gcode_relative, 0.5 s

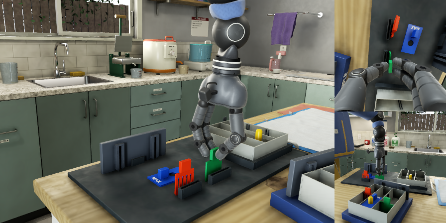R 750 -138 86, -3 6 -100, -43 90 7, 9, tips 0 -16 177, 15 16 178, -15 16 178. Camera 415 -683 333, 35 90 -25, 93 -36 2

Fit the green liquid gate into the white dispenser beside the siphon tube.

G91 G1 X0.0 Y0.0 Z0.0 A0.0 B0.0 C0.0 S0.0
M100 (thumb) 0.0 14.4 -6.2
M100 (index) 0.0 -11.1 -4.7
M100 (middle) 0.0 -10.9 -3.9
